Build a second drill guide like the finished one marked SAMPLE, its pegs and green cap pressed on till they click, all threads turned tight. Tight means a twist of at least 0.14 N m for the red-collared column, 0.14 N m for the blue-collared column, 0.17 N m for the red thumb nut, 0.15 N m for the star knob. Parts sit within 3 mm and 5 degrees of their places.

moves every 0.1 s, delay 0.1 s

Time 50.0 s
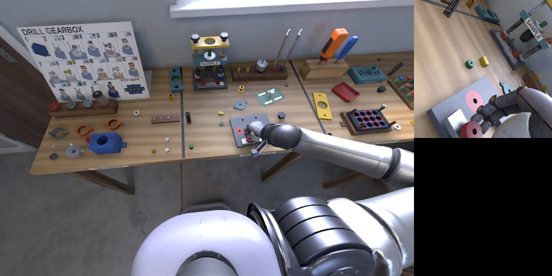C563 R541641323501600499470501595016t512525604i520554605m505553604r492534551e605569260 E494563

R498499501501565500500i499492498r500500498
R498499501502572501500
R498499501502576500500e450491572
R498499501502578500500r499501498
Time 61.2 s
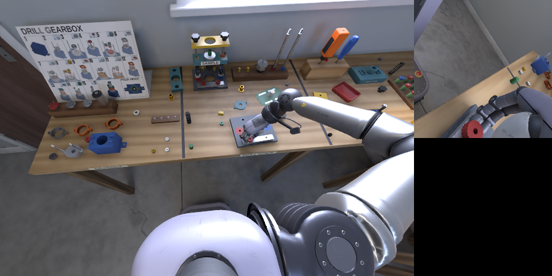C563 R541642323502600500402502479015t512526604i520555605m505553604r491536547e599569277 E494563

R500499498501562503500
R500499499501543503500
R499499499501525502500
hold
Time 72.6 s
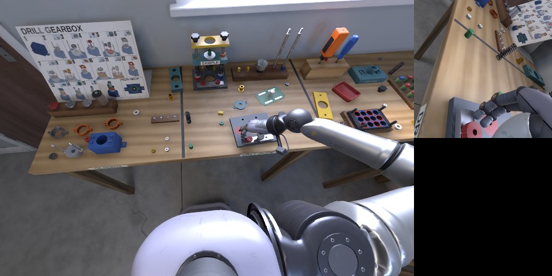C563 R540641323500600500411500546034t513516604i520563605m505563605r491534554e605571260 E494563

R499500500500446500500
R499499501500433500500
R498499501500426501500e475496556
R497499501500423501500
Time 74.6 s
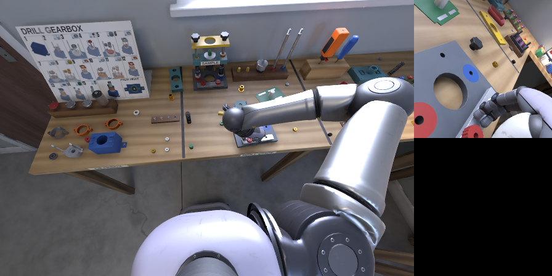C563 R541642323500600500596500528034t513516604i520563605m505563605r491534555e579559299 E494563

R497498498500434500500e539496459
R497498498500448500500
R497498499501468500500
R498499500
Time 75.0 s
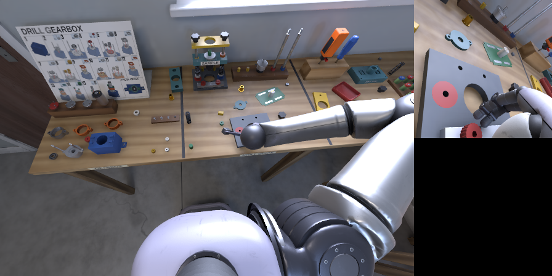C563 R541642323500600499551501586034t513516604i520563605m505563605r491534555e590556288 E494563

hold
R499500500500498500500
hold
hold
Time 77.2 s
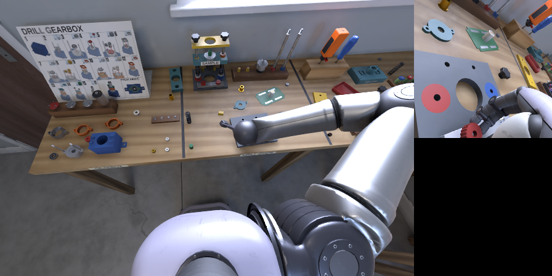C563 R541642323499600500581501559016t511523604i520552605m505552604r491534550e585557294 E494563

R499499500500572499500t505519494m500496498r500501498
R499499500500572499500
R499499500500572499500r500501499
R500499501500572500500t506518494i498492497
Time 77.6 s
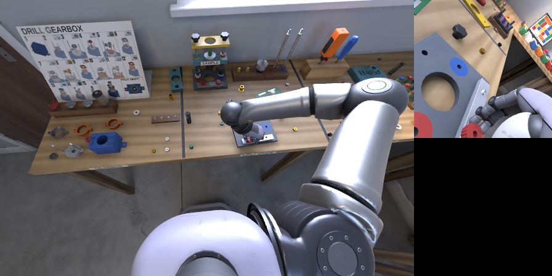C563 R541642323500600500599500485015t510524604i520552605m506552604r491536547e577561301 E494563

R500499501500572500500
R500499501500570500500e509513495
R500499501500563500500
R501499501500557500500
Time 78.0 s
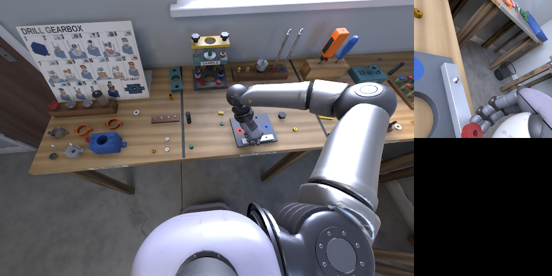C563 R541642323500600500561500420016t510525604i520553605m506553604r491536547e576564302 E494563

R501499500500552500500
R501499500500550499500t507516495m499494498
R501499500500550500500
R501499500501550500500
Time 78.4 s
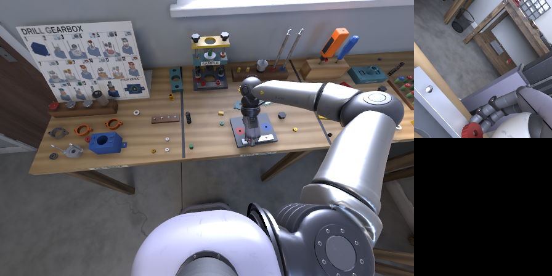C563 R540642323500600500508500400016t511525604i520553605m505553604r491536547e580567299 E494563

R501499500501549500500
R501499500500549500500
R501499500500549500500
R501499500500550500500
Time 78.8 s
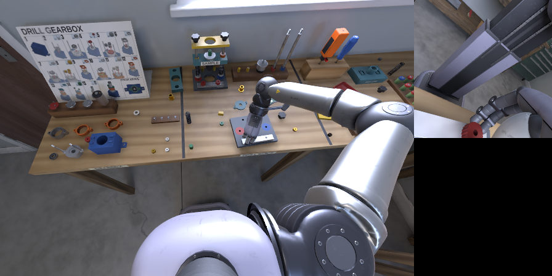C563 R540642323500600500456500410015t511525604i520553605m505553604r491536547e587568293 E494563

R500499500501550500500
R500499500501544500500
R500499500500530500500t509516495i498490496m500493497
hold
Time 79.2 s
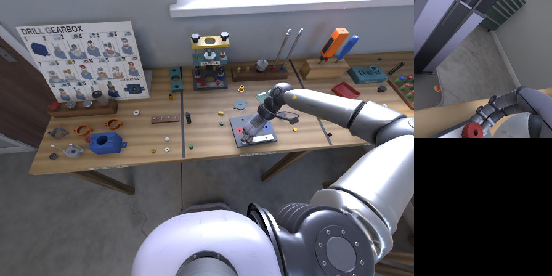C563 R540642323500600500418500443015t510525604i520553605m505553604r491536547e594568284 E494563

R500499500500507500500
hold
hold
hold
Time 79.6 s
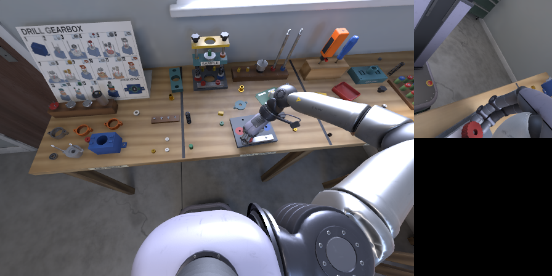C563 R540642323500600499413500450015t511525604i520554605m505553604r491536547e596568281 E494563

Rt505510497i499493498m500496498
Rt501502500i500499500m500499500
Rt500499500i500501500m500501500
Rt500497500i500502500m500502500
Rt501496500i500503500m500503500
Rt501493500i500506500m500506500r500499501
Ri499507500m500508500r500499504
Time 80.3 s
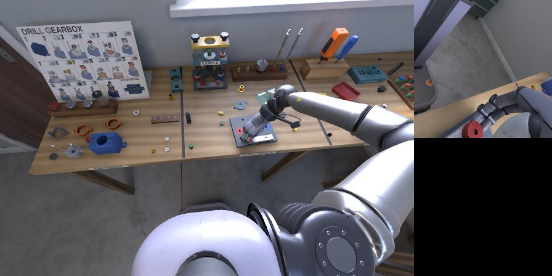C563 R540642323500600500413500451022t511522604i521557605m505557605r491536547e596568281 E494563

Ri499505500m500505501
Rt501498501r500499505
Rr500499504
Rr500499504
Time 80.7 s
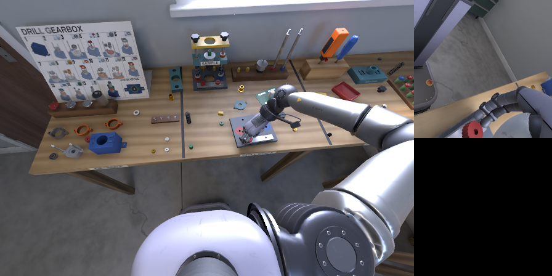C563 R540642323500600500413500451033t512517604i520563605m505563606r491535552e596568281 E494563

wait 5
R499499499
hold
hold
Rt500504500i500497500m500497500
Rt500512500i500489500m500488500
Ri500488500m500488500
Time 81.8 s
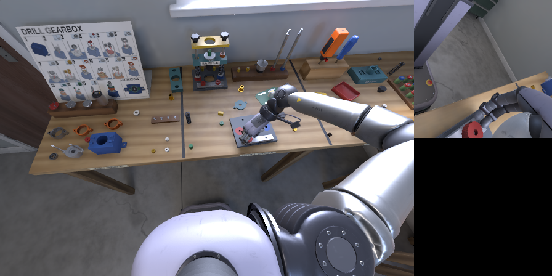C563 R540642323500600500413500451033t512517605i520562605m505562606r491534555e596568281 E494563

Rt501508498i500496499m500496498
Rt502517494i499493497m500493496r500500498
Rt503528488i498488495m499488493
R499499499500501500500t504530487i498485495m499485494r500500497
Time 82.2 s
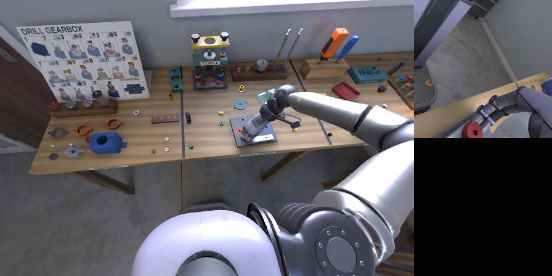C563 R540642323500600500413500451017t512525605i520555605m505555605r491534555e596568281 E494563

R498499499500509500500
R498499499501520500500r500500498e510504484
R498499499501529500500t505529487r500500498
R499499499501534500500t506529486r500500498
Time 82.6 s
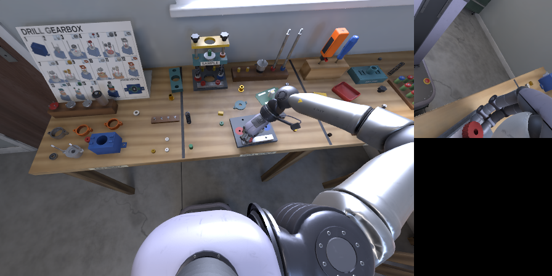C563 R540642323500600500409500458015t510526604i520554605m504553605r491534552e597568279 E494563

R499499500500536500500
R498499500500536501500t509529486r500501498
R498498501500537501500
R498498501500537500500
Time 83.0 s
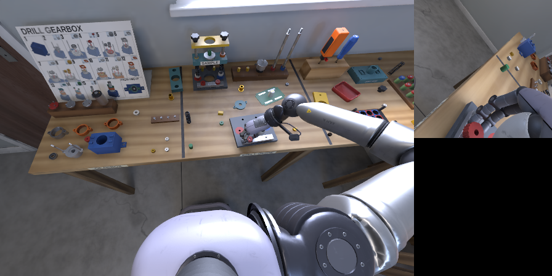C563 R540642323501600500400501494014t508527604i520553605m504554605r491534550e601569271 E494563

R499499501500537500500t511529487r500501498
R498499500500536500500
R498498500501528500500t514528487m501486493
hold
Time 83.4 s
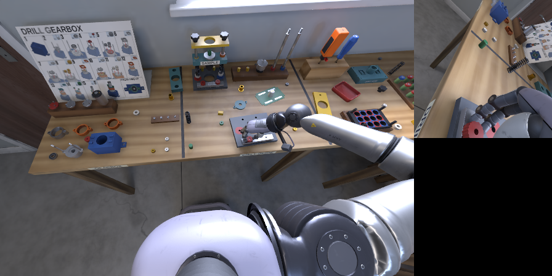C563 R540642323501600500406501533013t507527603i521553605m504554605r491536548e604571263 E494563

hold
hold
Rt514529487i496487495r500501500
hold
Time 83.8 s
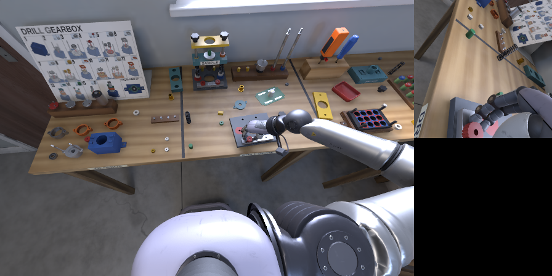C563 R540642323500600501411500546013t508527604i522552605m506554605r491536547e605571260 E494563

Rt513525490i496489496m499487494
Rt505511497i498495499m499494498
Rt499500500i500501500m500501500r500499500
Rt500499500i500502500m500502500
Rt501498500i500504500m501503500
Rt501497500i500504500m500504500
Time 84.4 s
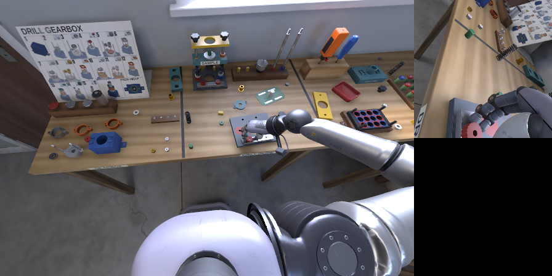C563 R540641323500600501411500546018t507524604i522554605m506556606r491536547e605571260 E494563

Rt503491500i500509500m500508500r500499503
Rt504491500i499506500m500505500r500498505
Rt504494500m500503500r501498505
Ri499501500r500499505
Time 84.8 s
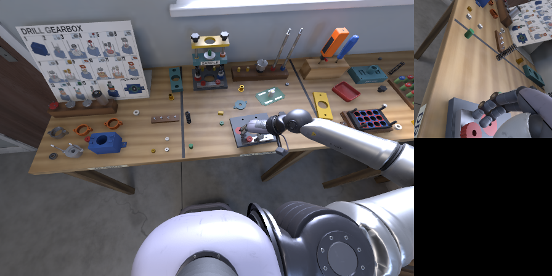C563 R540641323500600501411500547033t510516604i521562605m506562606r491534551e605571260 E494563

Rt501500500i499501500
R500500500499492500500r500500503
R500500500500481500500t501501500
R500500500500467500500
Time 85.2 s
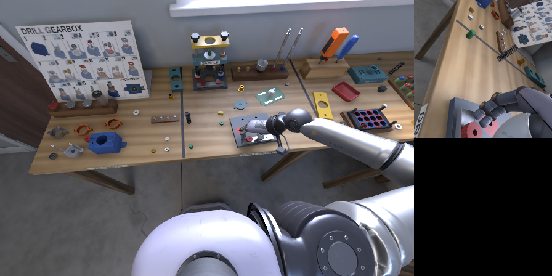C563 R540641323501600500410500543034t512515604i520563605m506562606r491533555e605571260 E494563

R499500500500456500500
R498499500500448500500
R498499500500445501500e484495542
R498498500500449501500
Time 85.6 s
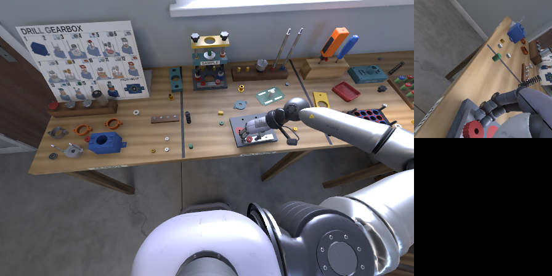C563 R541642323501600500400501498034t513516604i520563605m506562606r492533555e602569268 E494563

R498499500500456501500
R498499500500469500500
hold
R499499499
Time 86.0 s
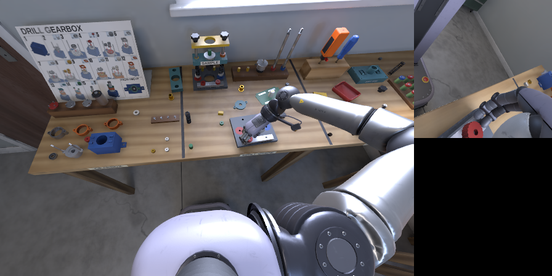C563 R540641323500600500411500454034t513516604i520563605m506562606r492533555e597568279 E494563

R500499499500498500500
hold
hold
Rt500502500i500498500m499497499
Rt500510500i500490500m499488499
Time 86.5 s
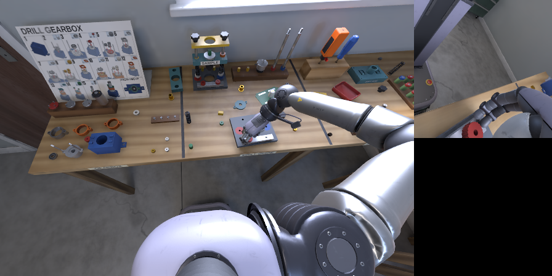C563 R540641323500600500413500451034t513516604i520563605m506562606r492533555e596568281 E494563

Rt500511500i500489500m500488500
Rt500511500i500489500m500490500
Rt501503499i499500500m500500499
Rt502515494i498495497m499494495r500500498
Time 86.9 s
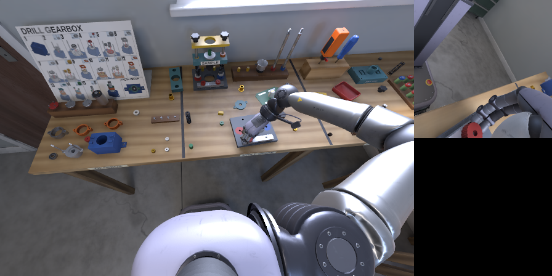C563 R540641323500600500413500451018t513524605i520554606m505554606r492533555e596568281 E494563

Rt503527487i498489495m499488493
Rt502520492i499491496m500490495r500500497
R498499499500501500500t503523491i498486496m500486495
R498499500500509500500t502521492i498488496r500500498
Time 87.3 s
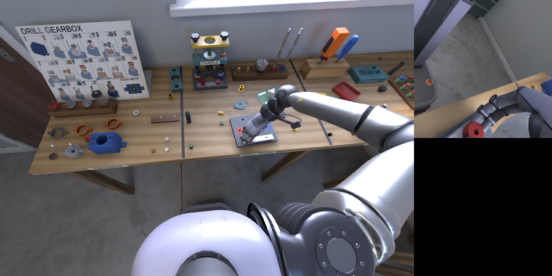C563 R540641323500600500413500451015t513527603i520554605m505555605r492533553e596568281 E494563

R498499500500520500500r500500498
R498499500500529500500t503524490i498488496r500500498
R498499501500534500500t505527487i498487495m499485493r500500498
R498499501500536500500t506530485i497485494m499483492r500500498
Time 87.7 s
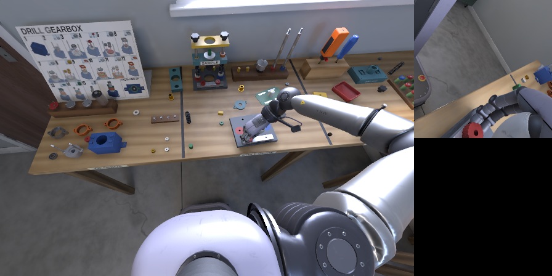C563 R540641323500600500406500466015t511526604i520553605m505554605r492533551e598568278 E494563

R498499501500536500500t508532484i497484494r500501498
R498499500500536500500m501484492r500501498
R498499501501537500500t511531484
R499499500500537500500
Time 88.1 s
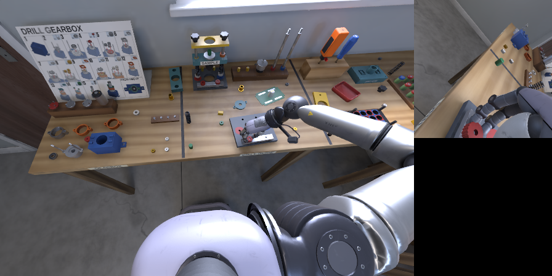C563 R540642323500600500400500504012t507528603i521552604m503553605r492534549e602569269 E494563

R499499499500536500500t513531484i496485494r500501499
R499499499500528501500
R499499500t517530485i496485494m497482491r500501499
hold
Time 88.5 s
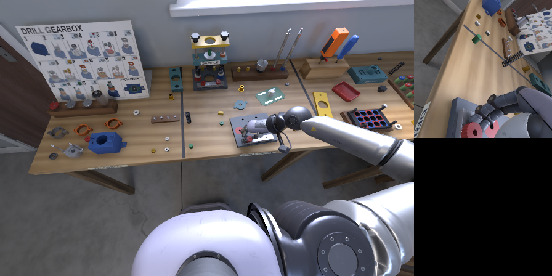C563 R540642323500600500409500541010t503529602i522551604m507554605r492535547e605571262 E494563

R499499501500503500500t513527486i496486494m500484492r500501500
Rt512525487i495484493m504488494
Rt511526486i494481492m503487494
R498502496t510524488
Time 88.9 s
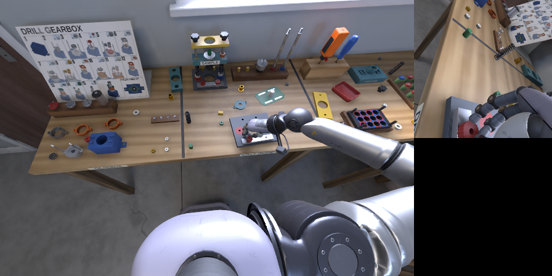C563 R540641324500600501412499547000t506537600i522552605m504546602r492536547e605571260 E494563

Rt509521490i497484494m500490495
Rt502505498i500496499m498495497
Rt496493501i502506501m497498498
Rt496492501i502508501m498499498
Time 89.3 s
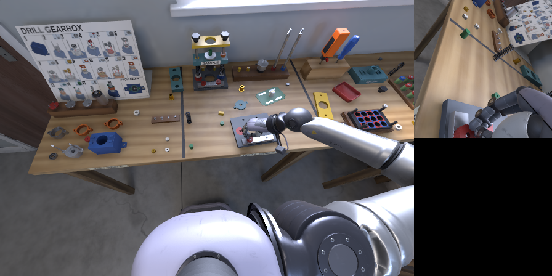C563 R540640324499600501412499547000t510543599i519545603m507548604r492536547e605571260 E494563

Rt497492501i502509502m499501499
Rt498492501i502508501m499502499
Rt501480505i501514502m499511501r500499503
Rt505474506i499509501m500515501r500499504
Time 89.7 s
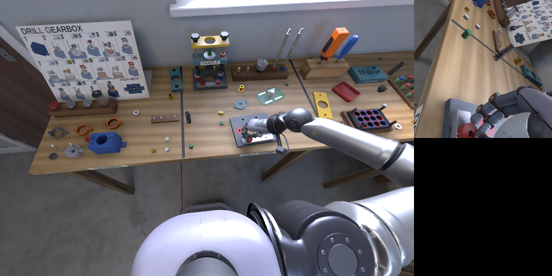C563 R540640324499600501412499547001t506538598i521555604m504549603r492536547e605571260 E494563

Rt508470507i499505501m501512502r500499504
Rt510469505m501505501r500499504
Rt510469504r500499504
Rt511468503r500499504
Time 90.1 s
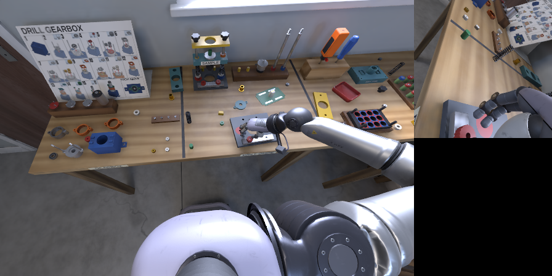C563 R540640324500600501412499547022t509528601i520563605m505563605r492535552e605571260 E494563

R503507494498499499500t511467502
R502504497500492500500t504487500
R499500499500481500500t496510500
R498499500500467500500t494517500
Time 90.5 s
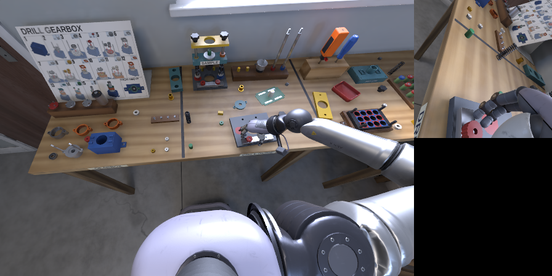C563 R540642323500600500411500545052t519498604i520563605m505563605r492534555e604571261 E494563

R498499500500455500500t495514500
R499499500500448500500
R498499501500445501500
R498499501500449501500e483498539
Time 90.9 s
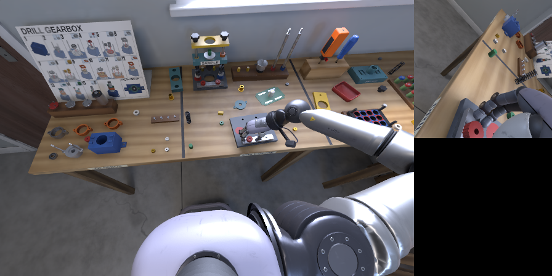C563 R541642323501600500401501513036t513514604i520563605m505563605r492534556e602569269 E494563

R498498500500456501500
R498499499500470500500
R499499499500483500500
hold
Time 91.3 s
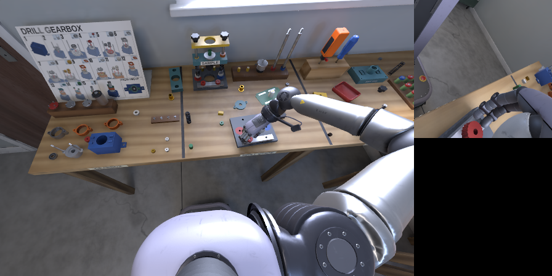C563 R540641323500600500410500457035t513516604i520563605m505563605r492534556e597568279 E494563

hold
hold
hold
Rt500505500i499493500m500494500
Rt500511500i499488500m500488500
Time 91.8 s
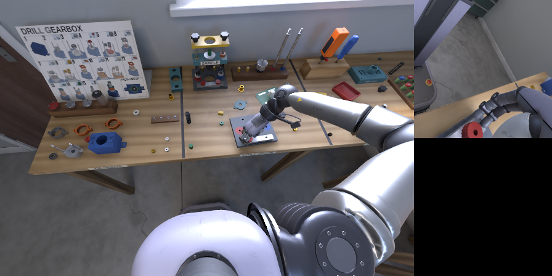C563 R540641323500600500413500451035t513516604i520563605m505563605r492534556e596568281 E494563

Rt500511500i500488500m500488500
Rt500509500i500494500m500495500
Rt500501499
Rt501513496i498492497m500493497r500500498
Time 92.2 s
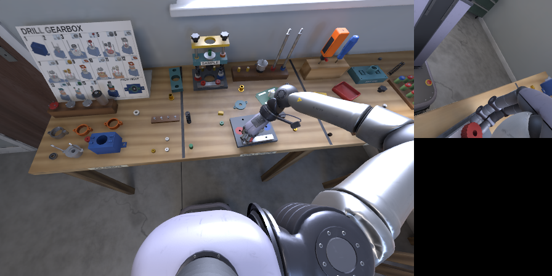C563 R540641323500600500413500451018t513524605i520554606m505554606r492534555e596568281 E494563

Rt503524490i498486495m500487494
Rt503529487i497483493m499484492r500500497
R499499500500504500500
R499499500500514500500t503528487i497483493m499484492r500500498
R499499501500525500500r500500498
R499499501500532500500m502486493r500500498
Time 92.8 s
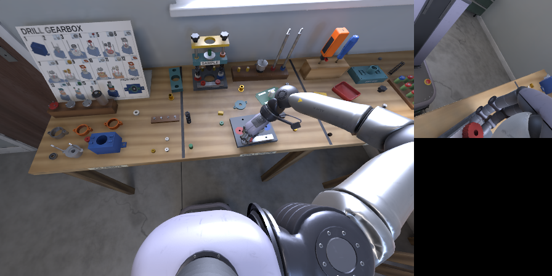C563 R540642323500600500411500455013t512526604i521553606m503552605r492534552e597568280 E494563

R498499500500535500500
R499499500501536500500t506527487i495483493r500500498
R499499500500536500500
R499499500500536500500t510527488i494483493m498484493r500501498
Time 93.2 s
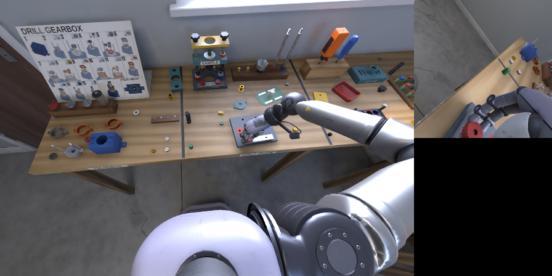C563 R540642323500600500401500489013t508527603i523552605m506553605r492534550e601569272 E494563

R499499500500536500500
R499499501500537500500t514527488r500501498
R499499500500533500500
R499498500500523500500t516527488i494483493r500501499
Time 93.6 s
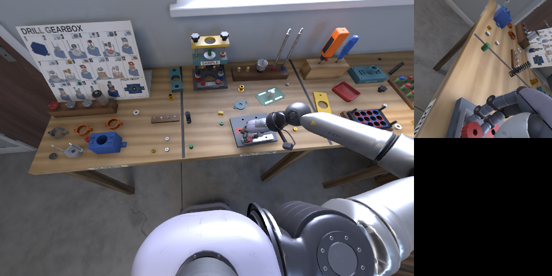C563 R540642323500600500404500528010t505528603i523550605m504551605r492535548e604570264 E494563

Rt517526488m501488494
Rt518525489i495484493m501489494
Rt519524490m501490495
R499499497t517522490i497483493m500494497
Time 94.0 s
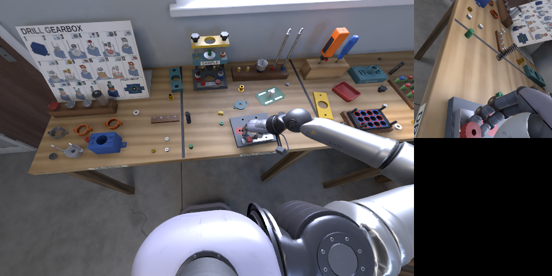C563 R540642324500600500411500546010t507528603i520552606m505548604r492536547e605571261 E494563

Rt515521491m500496498
Rt509513496i497489496m500498499
Rt501502500i500498500m500499500
Rt500499500i501501500m500501500
Rt500498500i501502500m500503500
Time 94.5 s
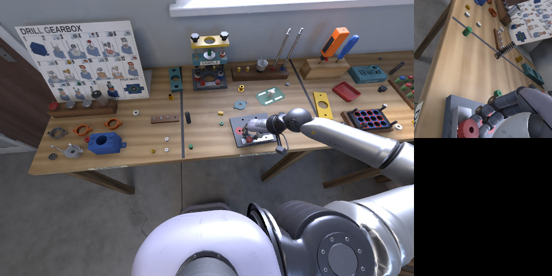C563 R540641324500600500412500547010t509527604i521553606m505547603r492536547e604571260 E494563

Rt501497499i500503499m500504500
Rt502494500i500506499m500507500r500499501
Rt504490500i499508499m500513501r500499504
Rt505490501i499506500m501514501r500498505
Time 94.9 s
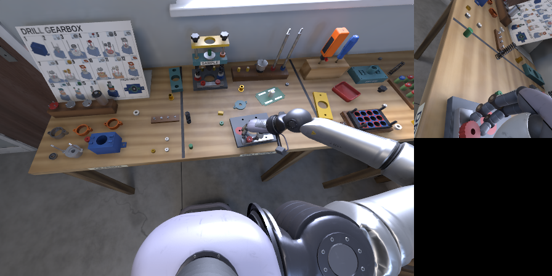C563 R540641323500600500412500547017t507524603i522556606m505551603r492536547e605571260 E494563

Rt503495501m501509501r500498505
Rt502499501i499501500m500502501r500499505
hold
hold
